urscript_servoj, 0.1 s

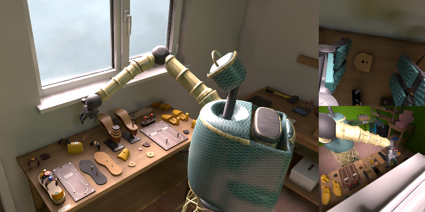R joints 121 17 47 93 85 68 110, 884 -95 181, 45 -34 -83, -61 -79 -1, 67. Torso joints 580. Base. Camera 54 1133 1151, 24 -83 -51, -94 -32 7
servoj([2.1197, 0.3047, 0.8286, 1.6284, 1.4874, 1.1795, 1.9263])
rq_move(102)
set_torso([0.580])
set_base([0.000, 0.000, 0.0000])

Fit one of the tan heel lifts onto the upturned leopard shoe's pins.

servoj([2.0478, 0.2975, 0.8177, 1.5380, 1.4972, 1.1475, 1.8724])
set_base([0.000, 0.000, -0.0001])
